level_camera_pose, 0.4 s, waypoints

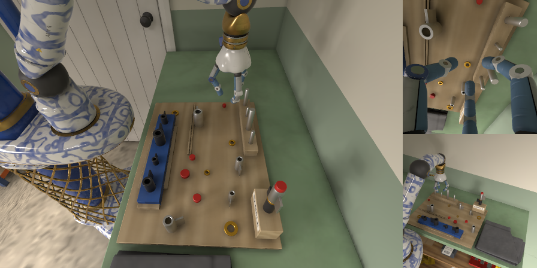R 71 385 486, -1 100 1, 96 1 -28, 42, tips 0 -29 147, 26 15 147, -25 15 147. Base. Camera 1402, -3 76 65, 100 4 0
R518596371499600501596501472042t500500500i500500500m500500500 B500500500

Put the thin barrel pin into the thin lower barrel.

R534607377500600500600500493043
